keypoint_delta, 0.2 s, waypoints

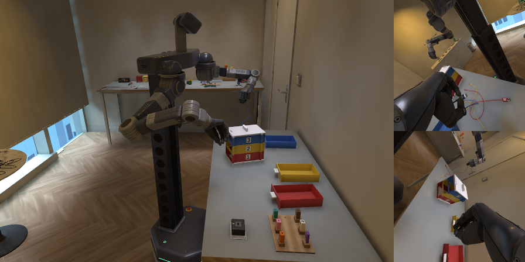R 85 478 1082, 43 90 -5, 36 -13 92, 0, tips 15 42 124, 21 51 126, 5 50 125, -12 51 122, -28 53 109. L 298 505 1781, -13 97 -21, 56 25 79, 1, tips 19 -34 107, 19 -55 109, 6 -45 63, -10 -43 56, -22 -42 51. Base. Camera 1570, -1 36 93, 100 4 0

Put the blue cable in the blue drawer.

R500500500t501503499i499497499m500499500r500500500l500501500 L499474502497498489507499494t501492496i502508495m500500500r500500500l500500500 B500500500
